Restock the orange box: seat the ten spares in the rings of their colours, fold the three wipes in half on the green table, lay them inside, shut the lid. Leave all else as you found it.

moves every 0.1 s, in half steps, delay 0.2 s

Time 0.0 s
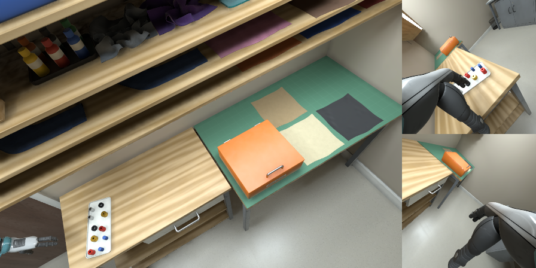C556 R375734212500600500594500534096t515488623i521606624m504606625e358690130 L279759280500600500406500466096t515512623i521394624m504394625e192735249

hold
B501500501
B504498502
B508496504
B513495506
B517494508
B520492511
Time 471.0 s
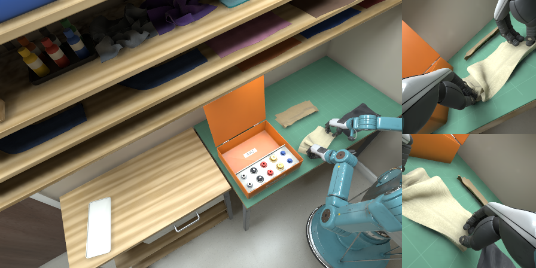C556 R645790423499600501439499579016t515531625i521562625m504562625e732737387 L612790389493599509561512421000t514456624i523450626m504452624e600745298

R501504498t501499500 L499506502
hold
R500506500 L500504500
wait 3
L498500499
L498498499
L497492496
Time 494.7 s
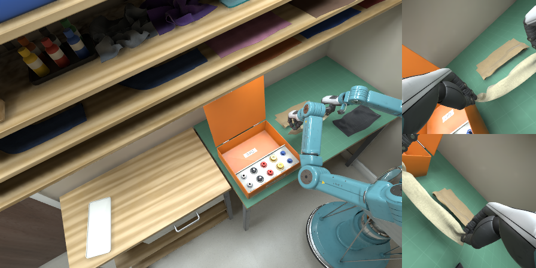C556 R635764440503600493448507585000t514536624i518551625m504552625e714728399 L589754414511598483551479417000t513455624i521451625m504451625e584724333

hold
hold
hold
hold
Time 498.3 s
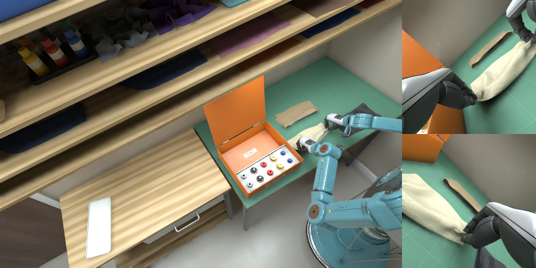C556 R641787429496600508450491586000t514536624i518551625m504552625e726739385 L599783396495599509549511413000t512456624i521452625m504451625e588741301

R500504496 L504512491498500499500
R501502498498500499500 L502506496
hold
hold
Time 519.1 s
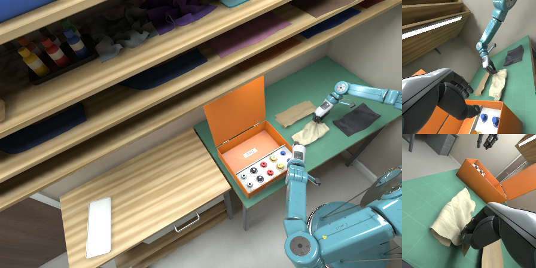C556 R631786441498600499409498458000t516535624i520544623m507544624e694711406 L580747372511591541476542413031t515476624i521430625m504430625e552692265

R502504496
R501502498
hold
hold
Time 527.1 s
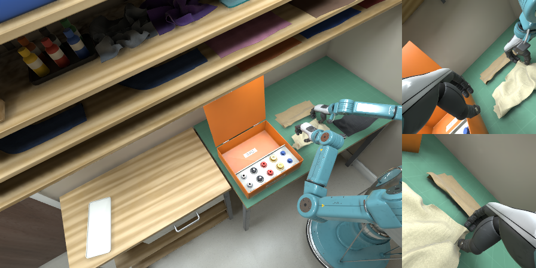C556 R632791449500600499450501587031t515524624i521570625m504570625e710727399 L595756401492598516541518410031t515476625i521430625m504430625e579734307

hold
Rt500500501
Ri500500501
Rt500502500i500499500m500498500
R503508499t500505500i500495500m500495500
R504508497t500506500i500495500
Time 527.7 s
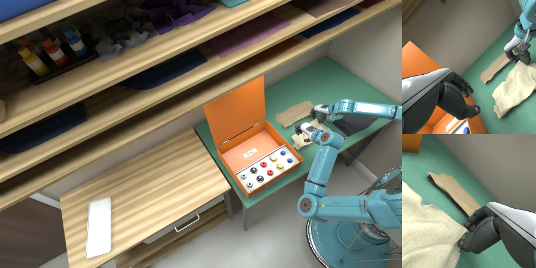C556 R632791449500600499450501587030t515524625i521570626m504570625e710727399 L595756401492598516541518410031t515476625i521430625m504430625e579734307

R504508495i500495500m500495500
R504508497t500506500i500495500m500495500
R504508497t500506499i500495500m500495500
R504508497t501502499i500495500m500495500
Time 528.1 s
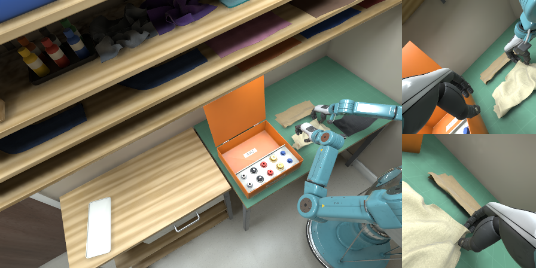C556 R633790448500600498450502587022t515527625i521565625m504564625e710727398 L595756401492598516541518410031t515476625i521430625m504430625e579734307

R505508498i500494500m500495500
R505508498i500494500m500495500
R505508494i500493499m500495500
R505510494i500491499m500495500
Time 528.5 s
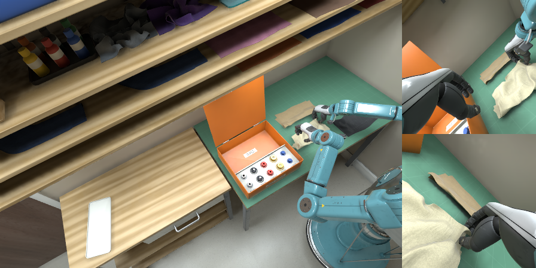C556 R633790448500600499450501587014t515530624i522560626m504557625e711728398 L595756401493598516541518410031t515476625i521430625m504430625e579734307

R505510494i499491499m500495500
R506510492499500497500i499491498m500495500
Ri499490497m500495500
R506510492t500504499m500499499
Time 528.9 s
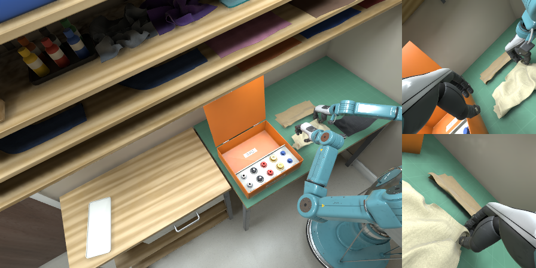C556 R633790447500600499450500587008t515530624i521555627m504551625e712728398 L595756401493598516541518410031t515476625i521430625m504430625e579734307

Rt501513497i499489496m501497498
Rt502521493i498486494m501495496
R504510500t502522493i498485493m501494497
Rm500494497
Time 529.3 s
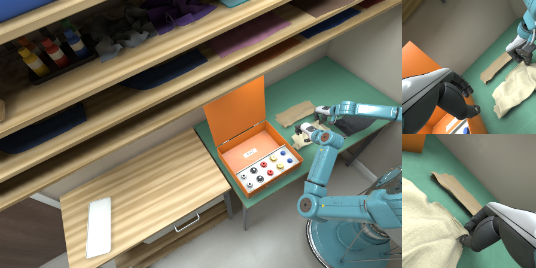C556 R634791446501600499450501587000t515534623i523547625m505548624e712729398 L595756401492598516541518410031t515476625i521430625m504430625e579734307

Rt502521492m500494497
Rt502522492i496485493m500493497
hold
Rt503522492m501492497
Rt503523492
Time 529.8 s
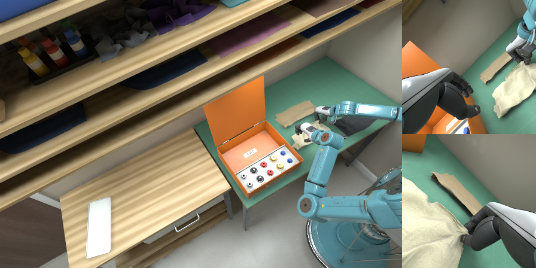C556 R634791446500600499450501586000t514535623i522547625m504547624e712729398 L595756401492598516541518410031t515476625i521430625m504430625e579734307

R500500500500500500500
R503498499m500492496
R504496497502500501500
R506486496504502502500 L500500500
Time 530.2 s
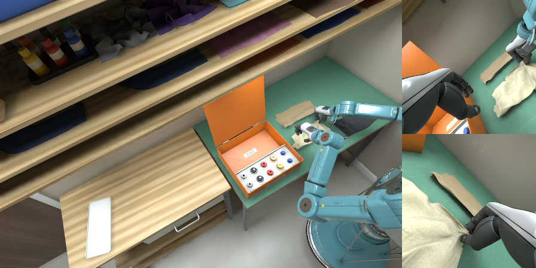C556 R634791447501600499450501587000t514535624i521547624m505547625e712729398 L595756401492598516541518410031t515476625i521430625m504430625e579734307

R504476495504502502500t504523491
R502470496504500502500
R501468494504500502500
R503468495
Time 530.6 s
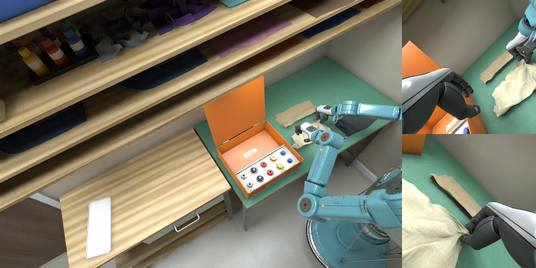C556 R634788446500600501451499587000t514535624i521547624m506547625e714729398 L595756401492598516541518410031t515476625i521430625m504430625e579734307

R503470495504500502500
R502474496
R502478496502502501500
R501482498502502501500
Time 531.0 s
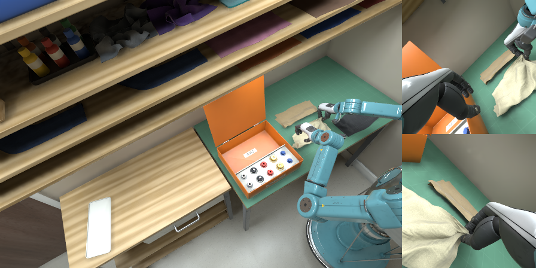C556 R635781445498600503450497587000t514535624i521547624m506547625e717729398 L595756401493598516541518410031t515476625i521430625m504430625e579734307

R499488497
hold
hold
R500500500
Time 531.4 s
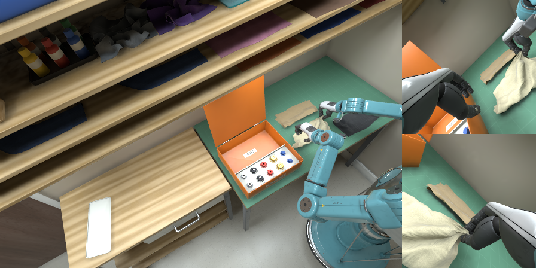C556 R635777444498600504451495587000t514535624i521547624m506547625e718729399 L595756401493598516541518410031t515476625i521430625m504430625e579734307

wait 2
L499504511498500499500
L499508524496502498500
R500500500 L498516539495502497500
L499522548493504496500
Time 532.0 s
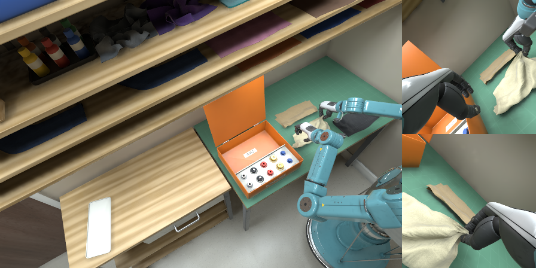C556 R635777444498600504451495587000t514535624i521547624m506547625e718729399 L595757403493599515540516410031t515476625i521430625m504430625e579734309

L499528551493504496500
L500532549493504496500
L500536545491504496500
L500540540491504496500
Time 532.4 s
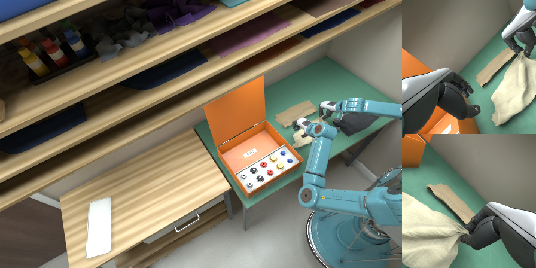C556 R635777444498600504451495587000t514535624i521547624m506547625e718729399 L595762412496599510539511408031t515476625i521430625m504430625e581733316

L500544536493504496500
L502546532493504496500
L502548528493504496500
L502550523493504496500
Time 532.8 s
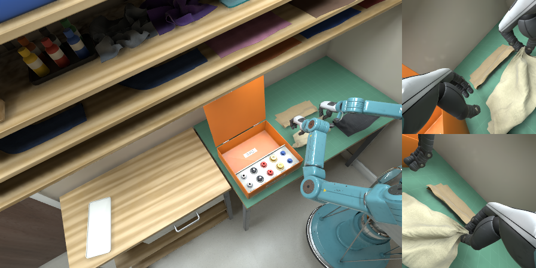C556 R635777444498600504451495587000t514535624i521547624m506547625e718729399 L595771420499600504536504407031t515476625i521430625m504430625e585731324

L502548514
L501540507496502498500
L499532502
L499522502
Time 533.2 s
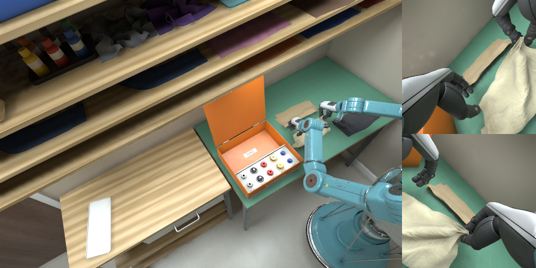C556 R635777444498600504451495587000t514535624i521547624m506547625e718729399 L595781424501600499534499406031t515476625i521430625m504430625e589730329

L500512500
hold
hold
R497488496502500501500 L498494495
